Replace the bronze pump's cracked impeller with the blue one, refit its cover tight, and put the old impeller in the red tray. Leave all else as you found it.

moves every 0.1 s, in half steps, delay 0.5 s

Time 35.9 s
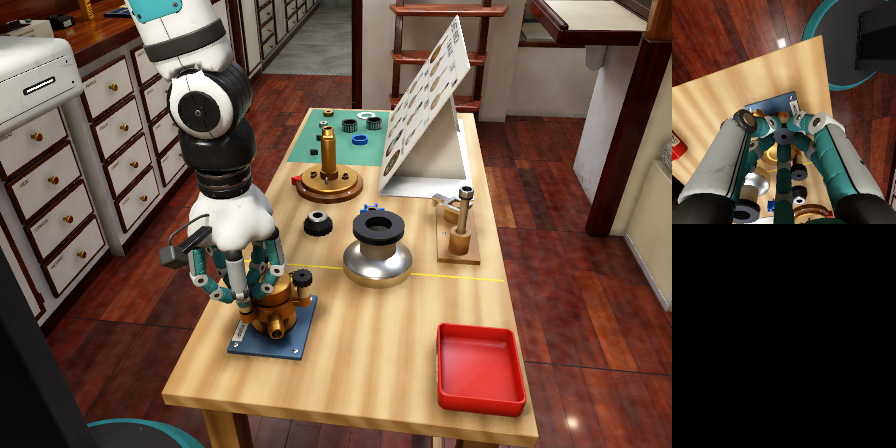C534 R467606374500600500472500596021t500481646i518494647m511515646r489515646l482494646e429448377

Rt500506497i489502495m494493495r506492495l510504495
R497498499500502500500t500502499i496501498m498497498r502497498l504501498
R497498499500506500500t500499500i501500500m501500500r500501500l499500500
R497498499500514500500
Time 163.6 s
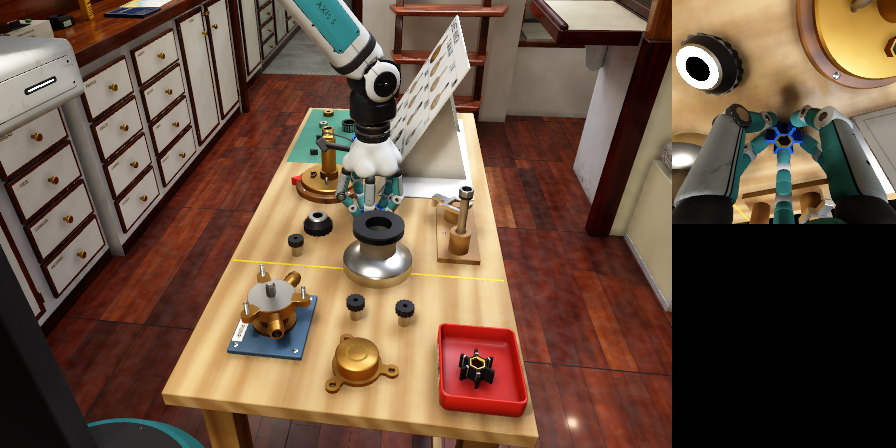C534 R513627452500600500598500519035t500474646i525492647m516524646r488517646l473492646e447492420

R491458484500514500500
R480452471500518500500t500505498m498493498r504496497l506500498
R474442456500520500500
R467434443500522500500
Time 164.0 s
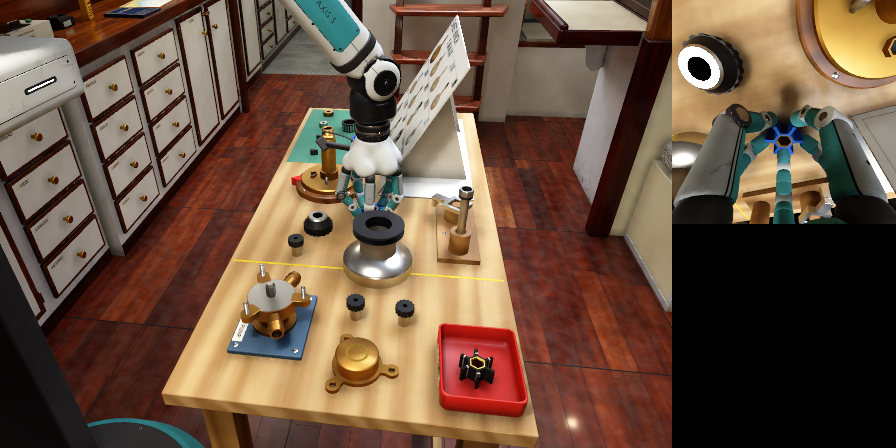C534 R513626452500600500598500519035t500474646i525492647m517524646r488516646l474492646e447491420

R461434435500522500500
R456444426501522502500
R452460421501522502500
R450480413498522501500
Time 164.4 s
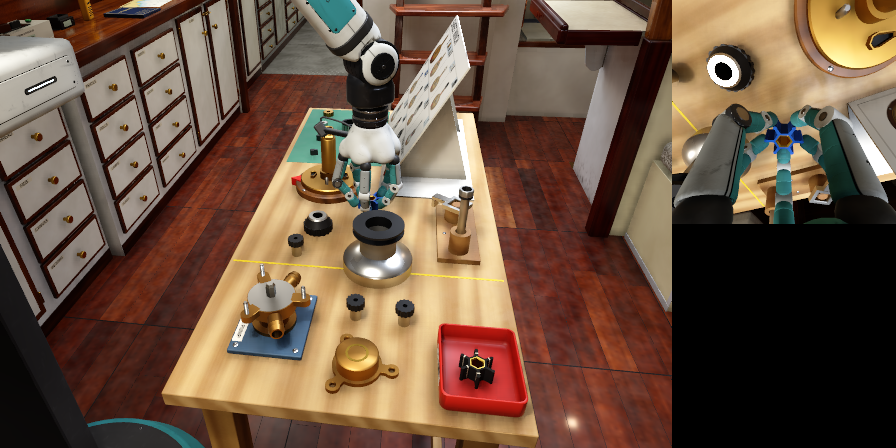C534 R511618449501600500600499509034t500474646i525492647m517523646r488516646l474492646e445482418

R448492409498520501500
R446498410500520500500
R446498410500522500500i492502497m499495498r503498499l505499498
R446498410498522501500t500504498i493502497m500495499r503499499
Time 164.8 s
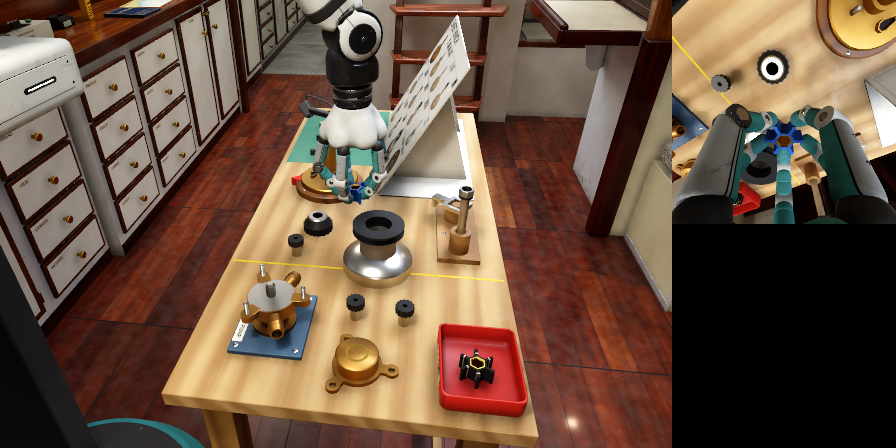C534 R501604433501600501600500490035t500474646i525492647m517523646r488517646l474492646e437462407

R447498412498522501500t500505498m499495499
R448500414500522500500
R454500420501522502500t500504499
R460500433499520503500
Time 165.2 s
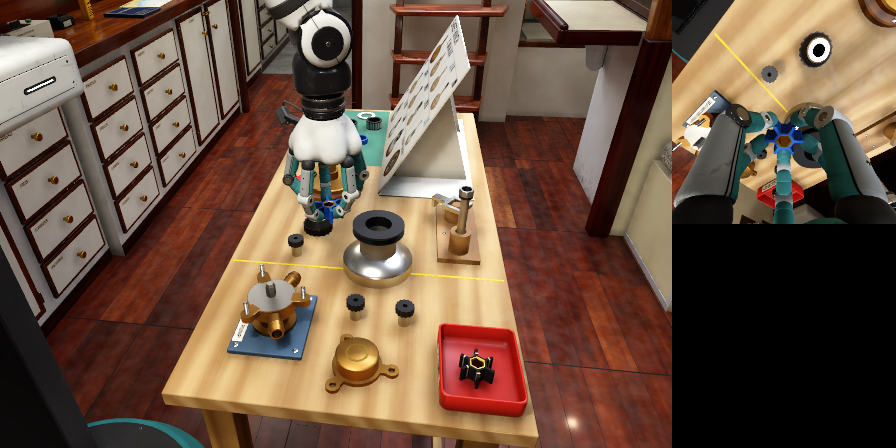C534 R492602415501600501597499476035t500474646i525492647m517523646r488517646l474492646e434456400

R469504449498518501500
R478510465500514500500
R487510479500510500500t500504498r502498499l504499499
R493504492
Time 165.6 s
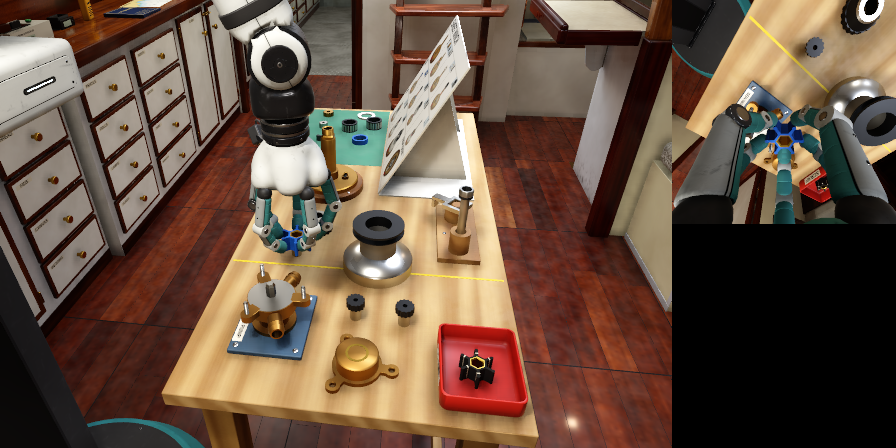C534 R481602396501600500592499460035t500474646i525491647m518524647r488517646l473491646e431450390

hold
hold
hold
hold
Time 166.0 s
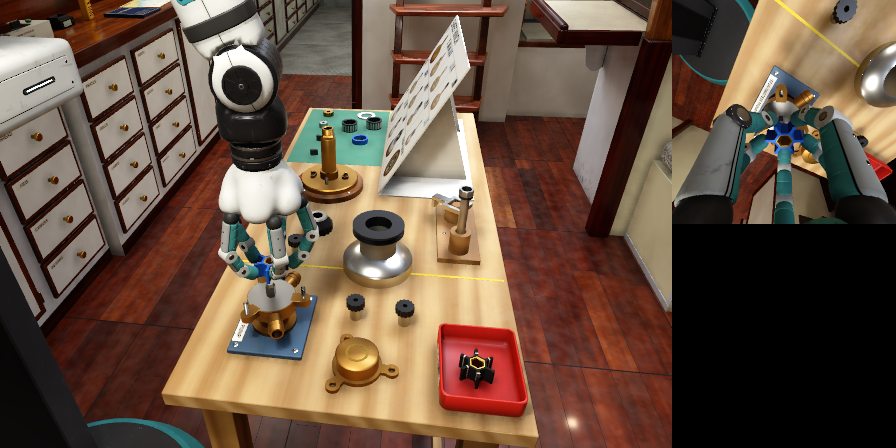C534 R474604384500600501585500448035t500474646i525491647m518523647r488517646l473491646e430449383

hold
hold
R498504501500498500500
R498510501
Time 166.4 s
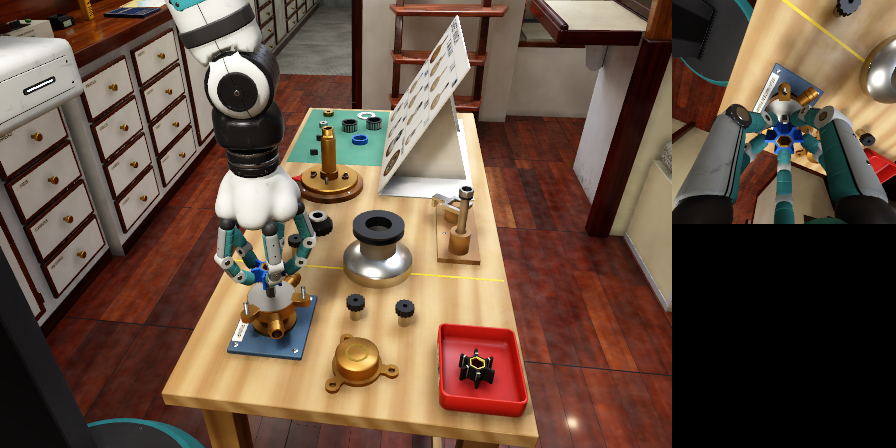C534 R474605383500600500584500446035t500474646i525491647m518523647r488517647l473491646e430449383

R498512501499498498500
R498514501
R497516499500500500500
R497518499
R497516499
R497514499
R497510499
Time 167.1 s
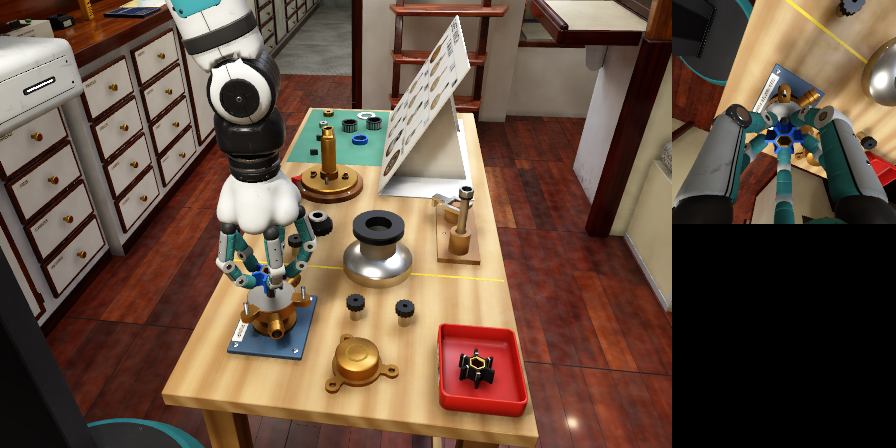C534 R474607384500600500585500447035t500474646i525491647m518523647r488517647l473491646e432451383

R497506499
hold
hold
Rt500502499i496502498m499497499r501499499l502500499
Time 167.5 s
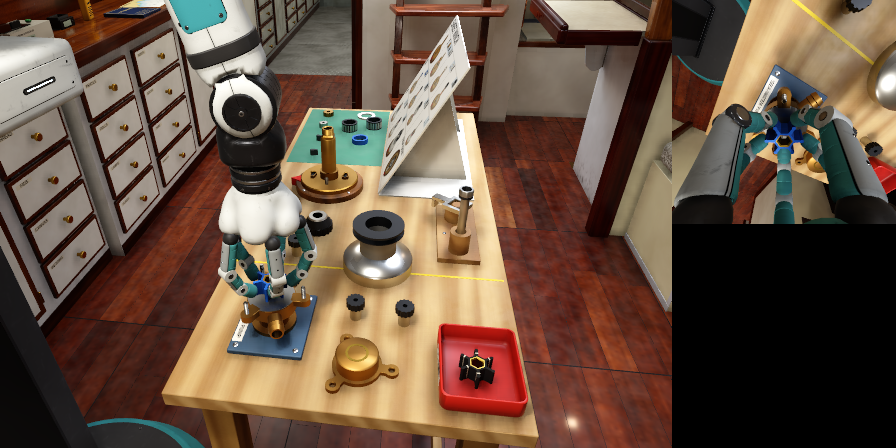C534 R474611384500600500585500447035t500474646i525491647m518523647r488517647l473491646e435454383

Rt500499500i499500500m500499500r500499500l501500500
Ri501500500m500501500r500501500l499500500
R497502499m501501500r499501500
Rt500499500i501500500m501501500r499502500l499499500
Ri501500500m501501500l498499500
Rt500495500i505498500m503504500r497505500l495498500
Rt500495500r495507500
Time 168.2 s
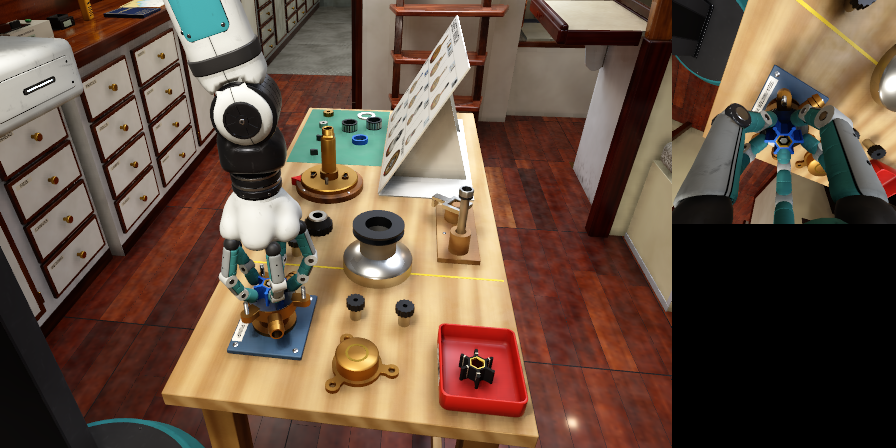C534 R474612384500600500585500447036t500472646i526491647m518524647r487517647l473491646e436455383

Rm501502500r494508500l497499500
Ri502500500l499500500
Rm499499500l501500500
Rr499501500
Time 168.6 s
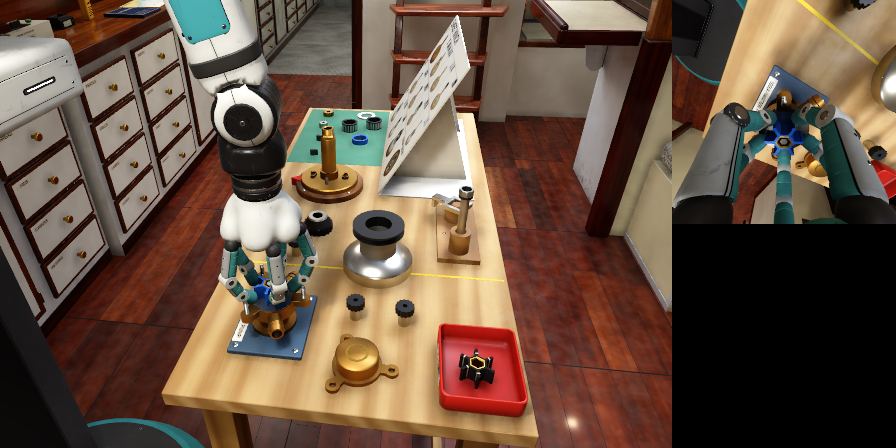C534 R474613384500600500585500447039t500471646i527491647m519525647r486519647l471490647e436455383

hold
hold
R497490499t500496500i503499500m502503500r498503500l497499500
R497482499t500493500i507498500m504506500r496506500l493498500
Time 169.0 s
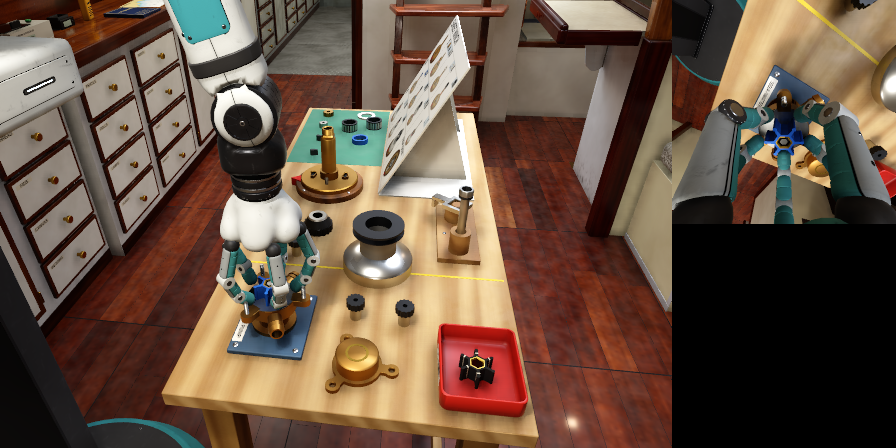C534 R474613384500600500585500447051t500467646i532490647m520527647r480527646l468489646e436455383

R497476497t500492500i507498500m504506500r495506500l493498500
R499472496t500495500
R506470492l497499500
R519470486m501501500
R535480472500502500500
R551494461500504500500
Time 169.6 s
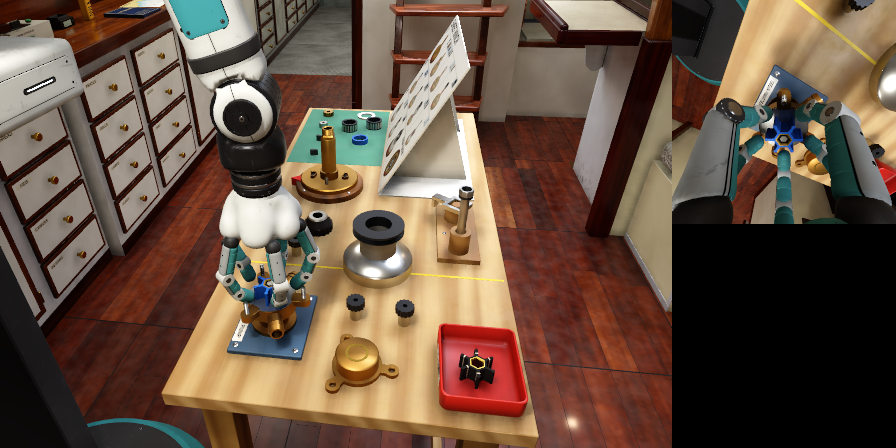C534 R474611384500600500585500447057t500463646i534489647m521529647r479529647l466489647e435454383

R563502453500504500500
R571504446500506500500
R569516447500508500500
R561530454499508498500
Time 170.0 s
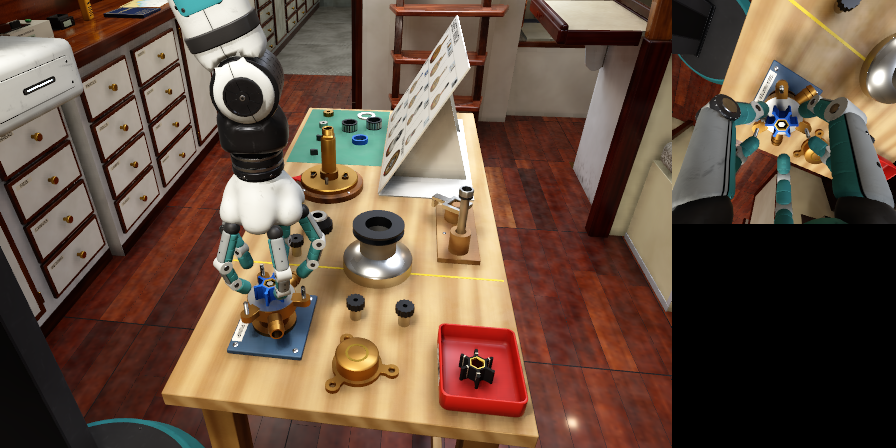C534 R477605382500600500585500447067t500458646i539488647m524533647r475533647l461487647e432451381

R547536464499506498500
R533536473499506498500
R520532483499506498500
R510526491499504498500
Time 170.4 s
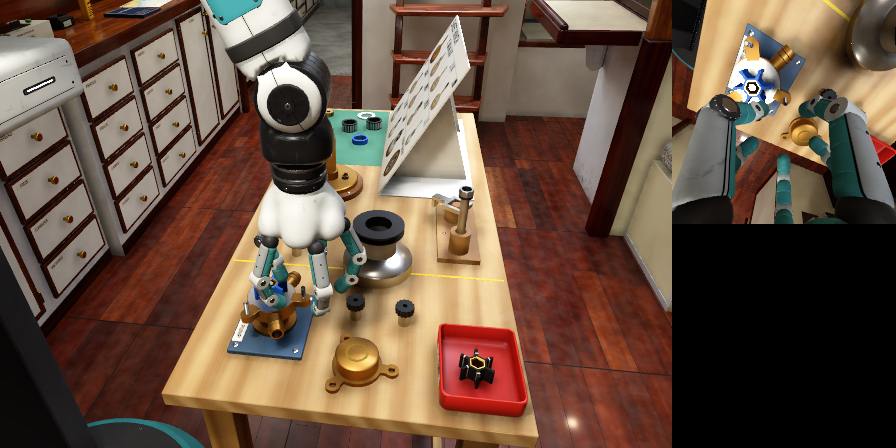C534 R490605373500600500583500444067t500458646i539488647m524533647r475533647l460487647e436456377

R501514496
hold
R497498499
hold
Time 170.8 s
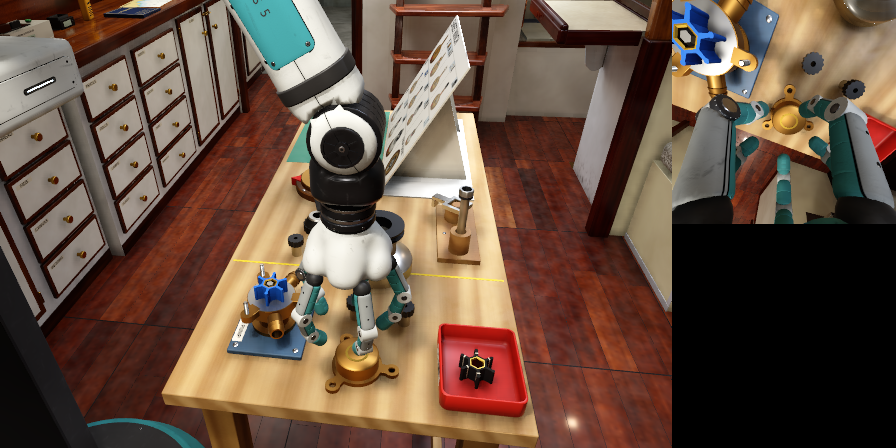C534 R501613364500600500580500440067t500458646i539488647m524533647r475533647l460487647e443466372

hold
hold
hold
R498512501
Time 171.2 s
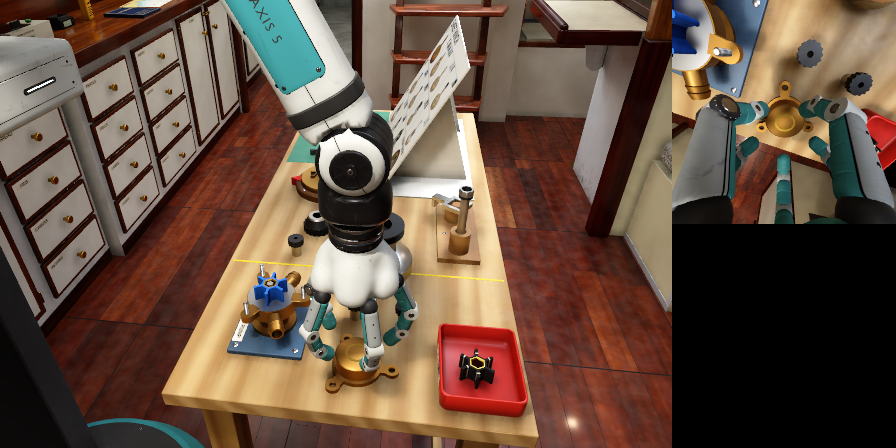C534 R503617363500600500579500438067t500458646i539488647m524533647r475533647l460487647e445469372

R499524503
R499532503
R497532499
R497522499500500500500
R497512499
hold
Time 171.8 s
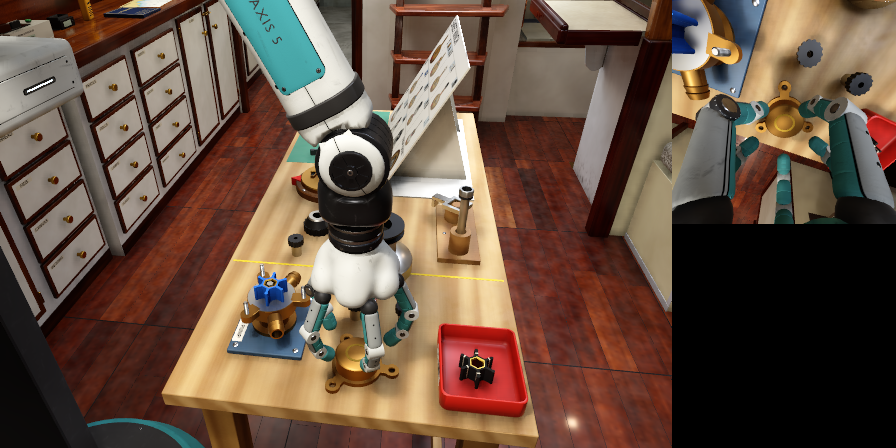C534 R503618363500600500579500438067t500458646i539488647m524533647r475533647l460487647e446470372

R497500499
hold
hold
Rt500503500i495501500m498497500r502497500l503501500
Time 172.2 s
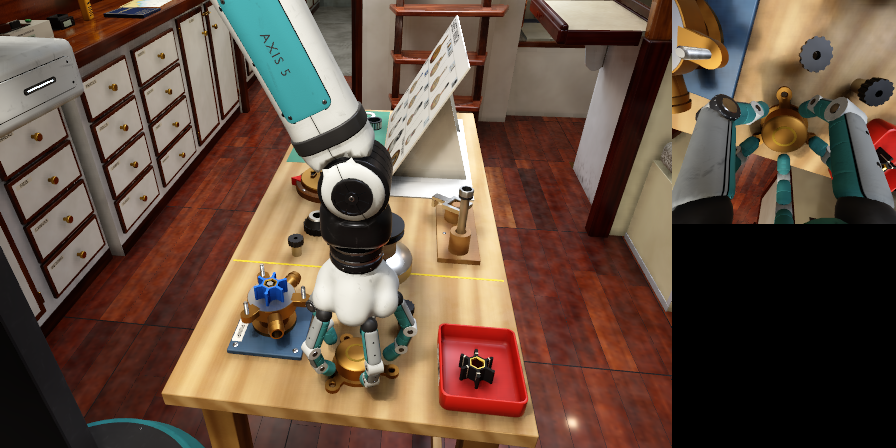C534 R503625364500600500579500438067t500458646i539488647m524533647r475533647l460487647e449475372

Rt500505500i494502500m497496500r503496500l505502500
Rm497496500
Rt500505500i494502499m497496500r503496500l505502500
Rt500505500i494502499m497496500r503496500l505502500
Rt500505500i494502500m497496500r503496500l505501500
Rt500501500i499500500m499499500r501499500l501500500
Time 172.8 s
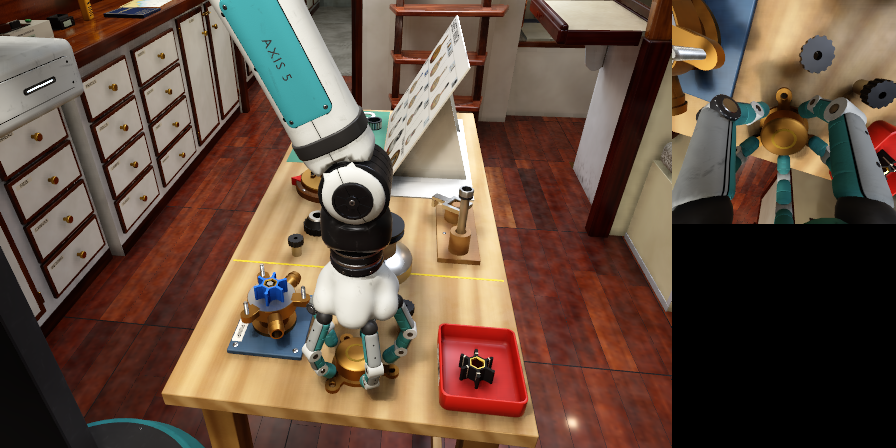C534 R503625364500600500579500438064t500460646i537488647m524532647r476532647l461487647e449476372

Rt500504498i493502497m496494497r504495497l507502497
Rt500508497i487504494m492489495r508490495l512504495
Rt500511495i483505492m490486493r510486493l516505493
Rt500510496i484505493r510487494
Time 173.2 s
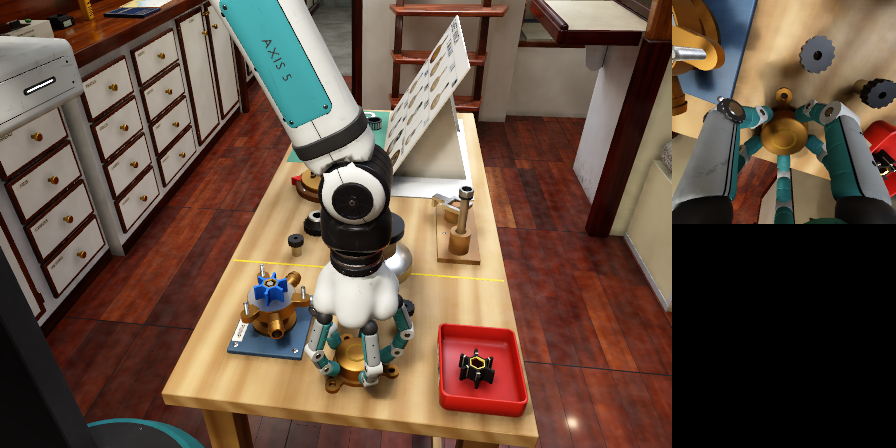C534 R503625364500600500579500438054t500466647i532490647m521528647r479529647l466489647e449476372

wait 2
R497490499
R497482499
R497472499
R496464499
R492450502
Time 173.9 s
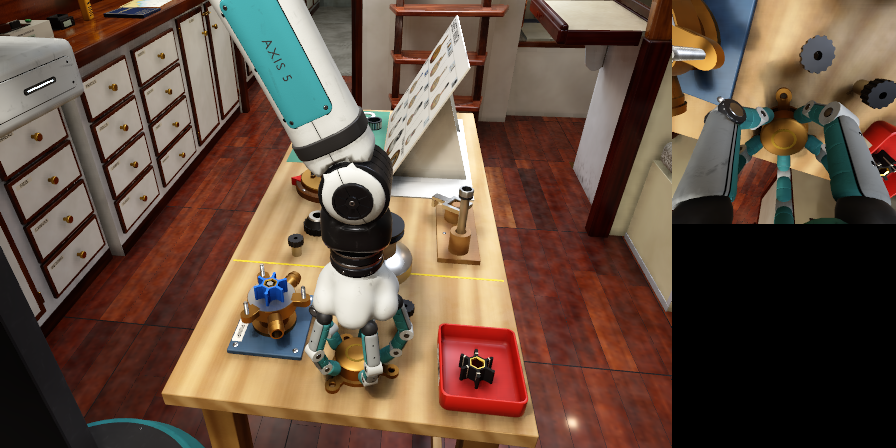C534 R503625364500600500579500438051t500467646i531490646m520527646r480528646l467490646e449476372

R487438506500498500500
R477428514500496500500
R465426522500496500500
R446442534501494502500
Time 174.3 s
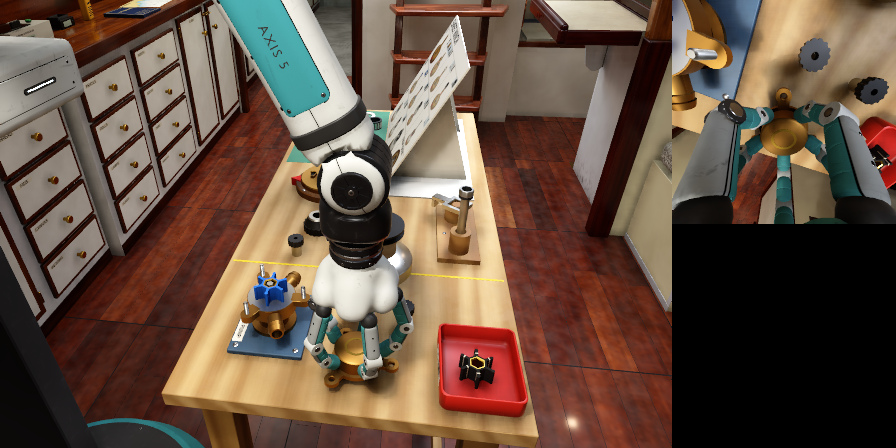C534 R503622364500600500579500438051t500467646i531490646m520527646r480528646l467490646e448474372

R430464545501494502500
R425482549500496500500
R428490546500496500500
R437494541503494501500
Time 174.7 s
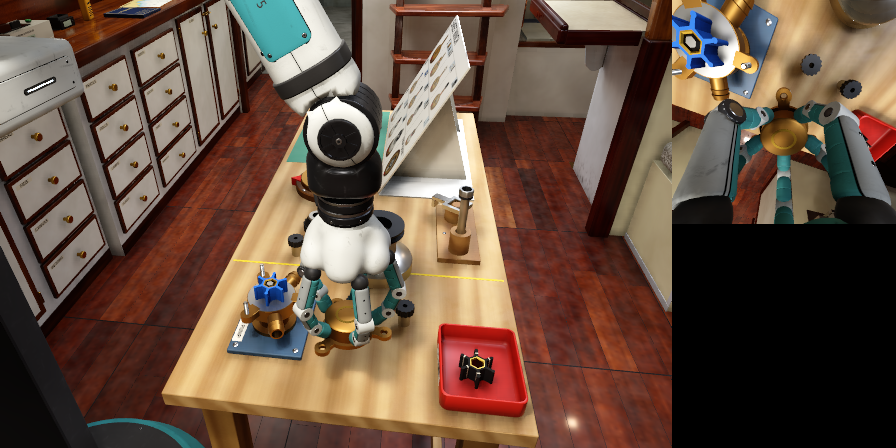C534 R499608366501600500580499440051t500467646i531490646m520527646r480528646l467490646e442463373

R448498533503494501500
R461504523500496500500
R475508514
R487506504
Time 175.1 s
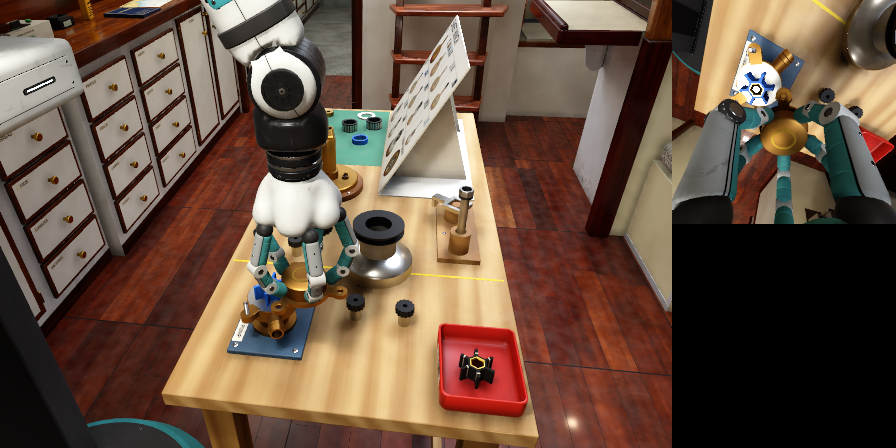C534 R482601378500600499582499443051t500467646i531490646m520527646r480528646l467490646e431450380

R496500499
hold
hold
hold
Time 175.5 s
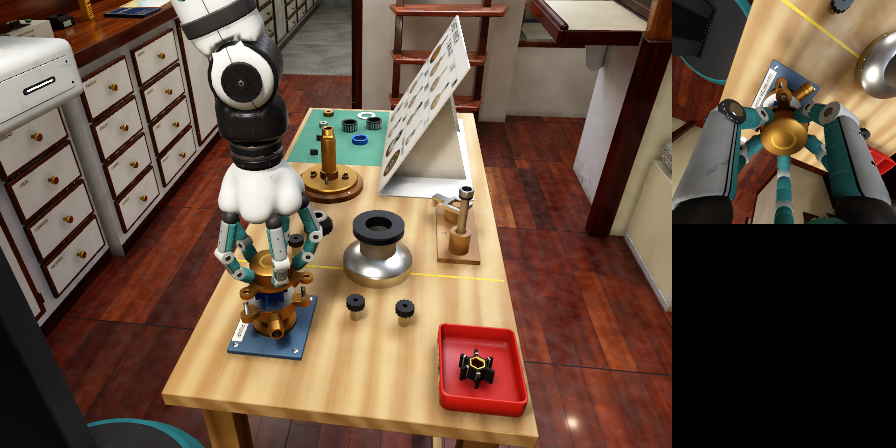C534 R474602383500600500584499446051t500467646i531490646m520527646r480528646l467490646e429448383

R497496499
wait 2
R499502498500498500500i485506493m490488494r508487494l515504494
R499508496
R499510496500498500500
R499510498
R497508499
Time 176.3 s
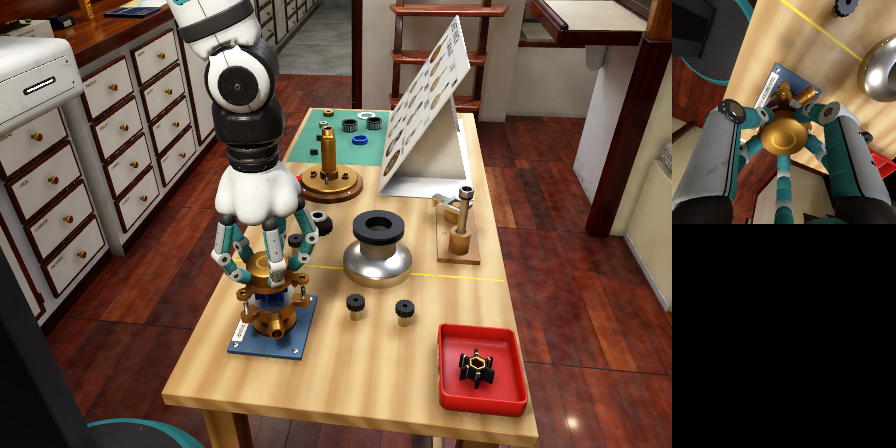C534 R474603384500600500584500446051t500467646i531490646m520527646r480528646l467490646e429448383

R497504499
R497502499
hold
hold
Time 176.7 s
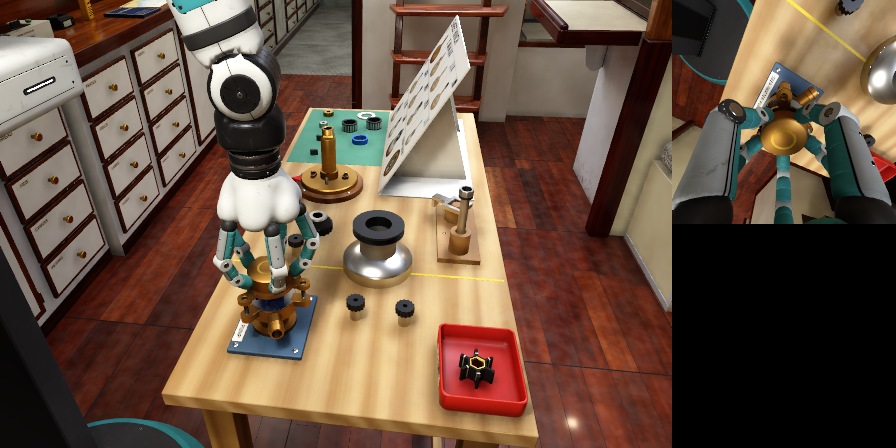C534 R474606383500600500585500447051t500467646i531490646m519527646r479527646l467489646e431450383

Ri485505494m492487494r510488494
R497498499
R497504499
R497510499
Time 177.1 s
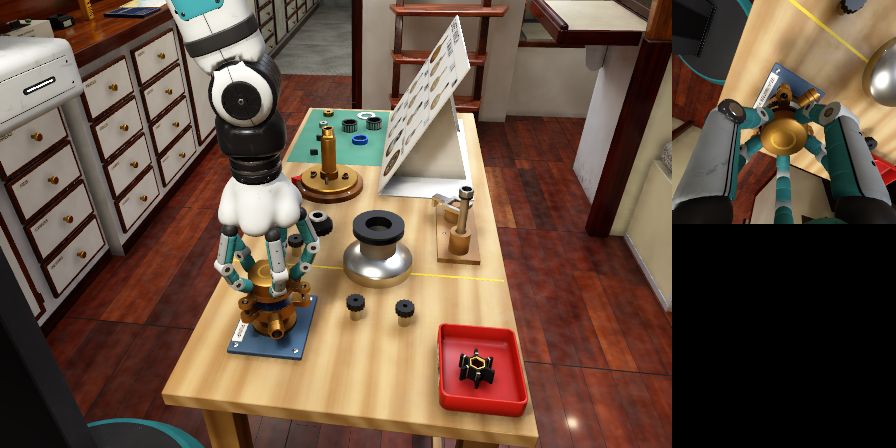C534 R474607383500600500585500447051t500467646i531490646m519527646r479527646l467489646e432451383

R497512499
R497512499
R497508497
R497504497
R499500498
hold
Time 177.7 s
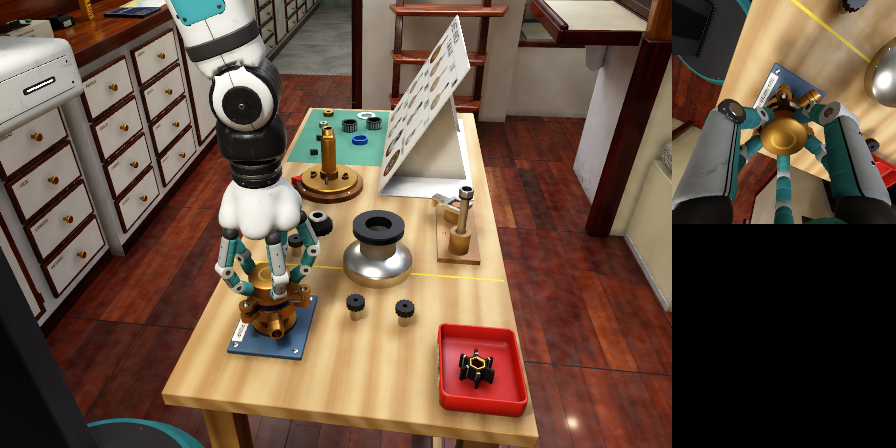C534 R474609383500600500585500447051t500467646i531490646m520527646r479527646l467489646e433452383

hold
R497502499t500505498i492502497m496494497r505494497l508503497
Rt500501500i499500500m500500501r500500501l501500500
Rt500499500i501500500m500501500r500501500l499500500
